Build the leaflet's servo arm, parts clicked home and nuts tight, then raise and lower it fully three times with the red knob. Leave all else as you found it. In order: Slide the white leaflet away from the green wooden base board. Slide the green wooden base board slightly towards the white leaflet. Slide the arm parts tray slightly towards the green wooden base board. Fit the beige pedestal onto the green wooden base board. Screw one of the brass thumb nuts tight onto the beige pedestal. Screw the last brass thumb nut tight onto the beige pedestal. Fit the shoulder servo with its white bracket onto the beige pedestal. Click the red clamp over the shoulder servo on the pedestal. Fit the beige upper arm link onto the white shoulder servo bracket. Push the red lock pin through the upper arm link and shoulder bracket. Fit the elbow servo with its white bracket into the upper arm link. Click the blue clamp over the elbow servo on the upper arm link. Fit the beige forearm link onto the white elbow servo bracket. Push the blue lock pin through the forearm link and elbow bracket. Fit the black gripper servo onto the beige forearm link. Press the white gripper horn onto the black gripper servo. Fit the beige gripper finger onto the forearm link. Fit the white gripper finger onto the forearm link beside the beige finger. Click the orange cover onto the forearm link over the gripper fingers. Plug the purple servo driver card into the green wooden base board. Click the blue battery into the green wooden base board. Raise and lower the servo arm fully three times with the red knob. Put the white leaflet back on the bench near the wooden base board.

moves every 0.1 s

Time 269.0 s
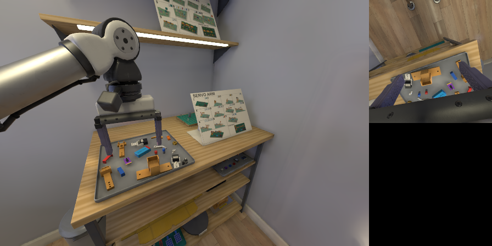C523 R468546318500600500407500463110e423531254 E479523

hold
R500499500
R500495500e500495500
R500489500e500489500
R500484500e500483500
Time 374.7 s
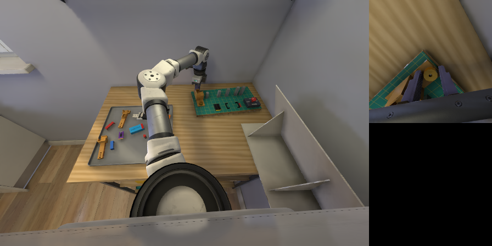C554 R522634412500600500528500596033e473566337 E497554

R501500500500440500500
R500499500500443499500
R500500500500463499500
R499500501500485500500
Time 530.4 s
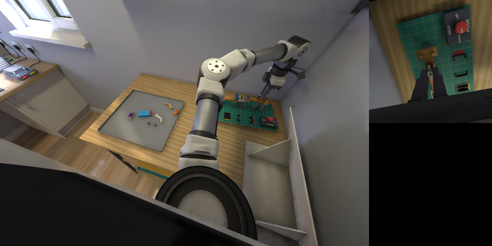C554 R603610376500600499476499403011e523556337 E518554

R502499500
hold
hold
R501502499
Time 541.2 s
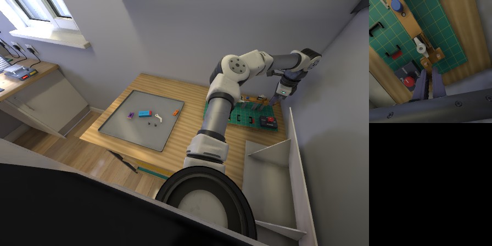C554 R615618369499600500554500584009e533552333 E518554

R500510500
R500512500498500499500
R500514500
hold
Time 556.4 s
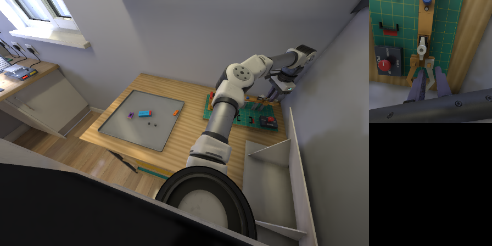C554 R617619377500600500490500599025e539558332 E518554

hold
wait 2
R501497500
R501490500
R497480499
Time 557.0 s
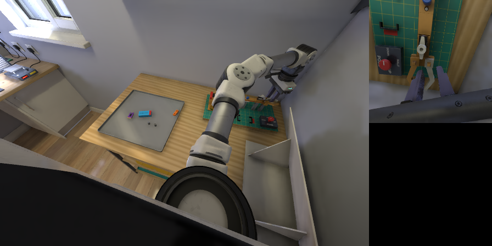C554 R617617377500600500490500599026e539557332 E518554

R490471499500501500500
R477467499500503500500
R460468499500506500500
R445477498500508500500
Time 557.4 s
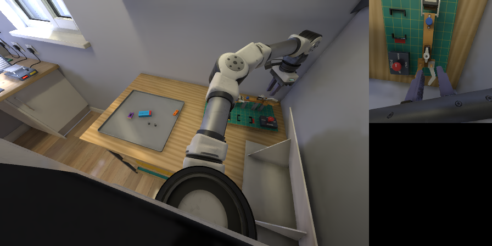C554 R608605377501600500494500600026e529550333 E518554

R437490498499508500500e433488508
R434502498499509501500e433496505
R434509498499509501500
R434512497500509500500
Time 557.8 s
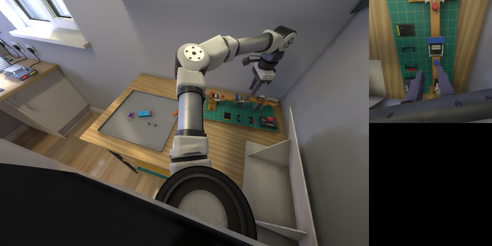C554 R583604376500600500506500600026e502546335 E518554

R434513497500509500500
R433513497499509501500
R434513498499509501500
R434512498499509500500
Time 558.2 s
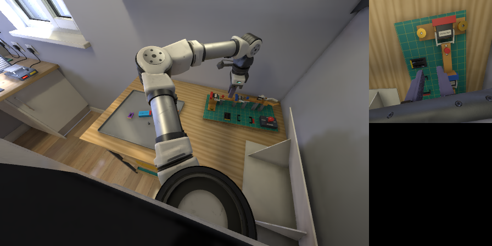C554 R556608374500600500518500598026e477546331 E518554

R434513497499509500500
R435515497499509500500
R436518497500508500500
R436520498500508501500e456514473
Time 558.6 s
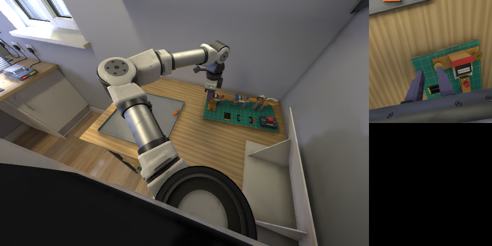C554 R530614373501600500531500595026e456549321 E518554

R436522498500508501500
R438524498499509500500
R439525497500508500500
R445526497500507500500
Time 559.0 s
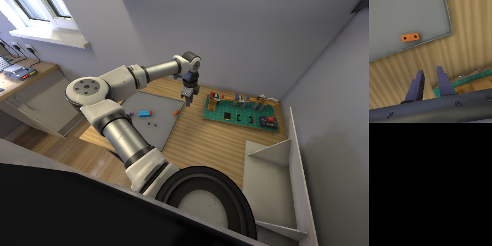C554 R504624372501600500542500591026e441555309 E518554

R453526497500506501500
R465524499500505501500
R477521499500503500500
R488515500
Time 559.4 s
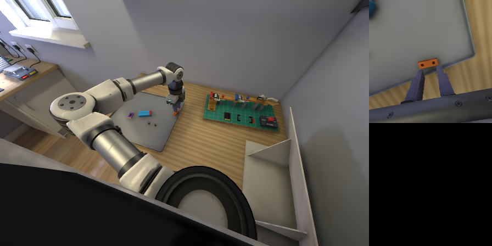C554 R489633371501600500548500588026e434560302 E518554

hold
hold
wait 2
R500500500
R500500500500501500529
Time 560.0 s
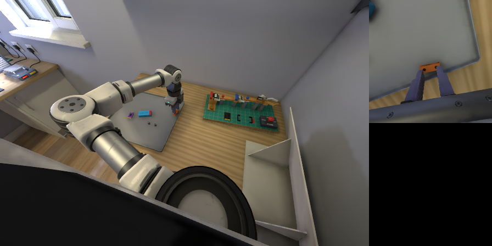C554 R488635371501600500548500588026e433561302 E518554

hold
hold
hold
hold
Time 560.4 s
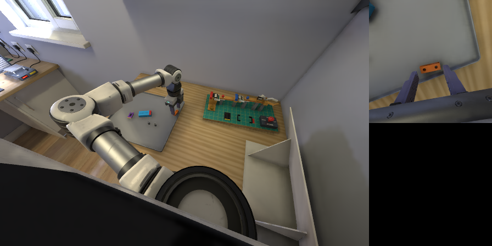C554 R488635371501600500549500587055e433561302 E518554

hold
R500501500
R500505500
R500510499
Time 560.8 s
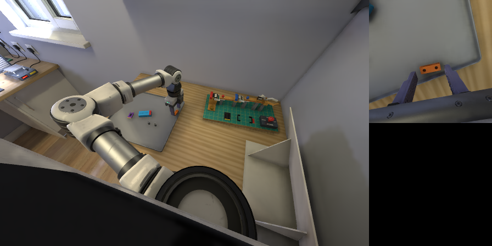C554 R488636371501600500549500587055e433562302 E518554

R500513500
R500513500
R500508500
hold
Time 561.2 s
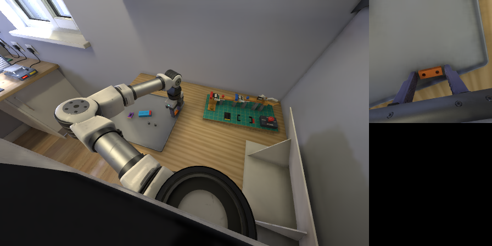C554 R488640371501600500549500587055e433564302 E518554

R500500500
hold
R500500500500500501460
R500500500500500500460
R500500500500500500460
hold
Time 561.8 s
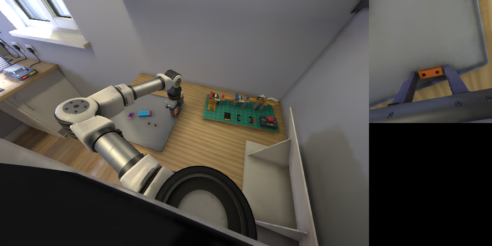C554 R488640371501600500549500587051e433564302 E518554

R500500500500500500460
R500500500500500500490
R500499500500500500490
R500493500500500500490
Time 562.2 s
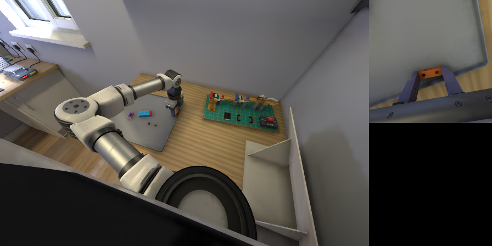C554 R488640371501600500549500587043e433564302 E518554

R502486500
R508478500
R518473500500499500500
R535469501500498500500
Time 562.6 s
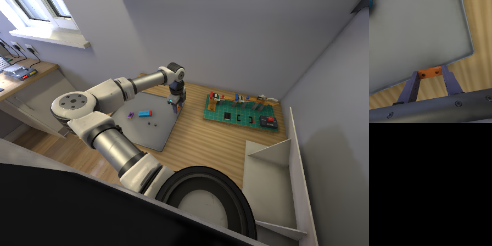C554 R493631371501600500548500588043e435560303 E518554

R549469501500496500500
R558471501500496500500
R560473502500496500500e531489529
R560476502499496500500
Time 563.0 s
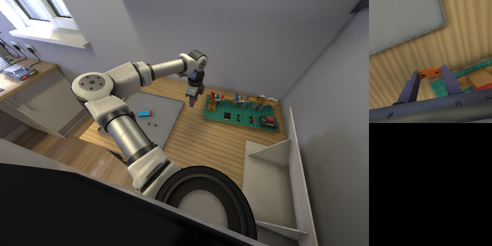C554 R516619372501600500543500590043e445553313 E518554

R561478501500496500500
R562480501500496500500
R563481501500496499500
R563484501500496499500
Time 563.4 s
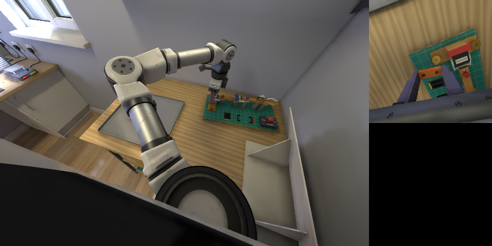C554 R541611372501600499538501593043e462549324 E518554

R563487501500496500500
R564488501500496500500
R564488501501496499500
R564488501501496499500
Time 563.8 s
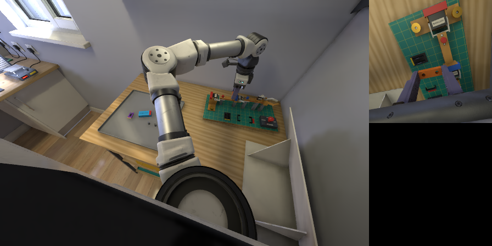C554 R567607373501600499532501595043e483546333 E518554

R563488501500496500500
R564489501500496500500
R564491501501496500500
R563496501501496500500
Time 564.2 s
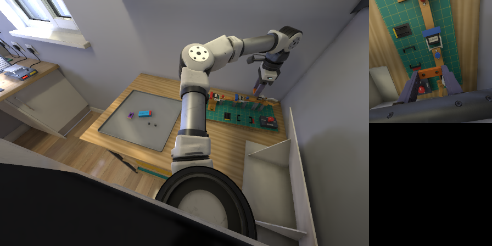C554 R593602373500600499527501596043e508546336 E518554

R560503501501496499500
R549515501501497499500
R535524501
R518526502500499500500
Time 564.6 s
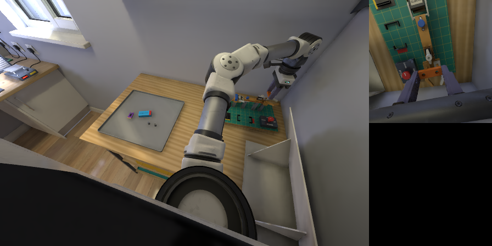C554 R611609374500600499523501597043e529551334 E518554

R506522501
R500513501
hold
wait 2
R499501500
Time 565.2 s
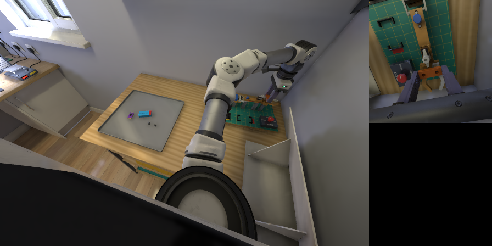C554 R611613374500600499523501597043e531554334 E518554

R499502500501500500500
R499503500
R500503500
R500503500
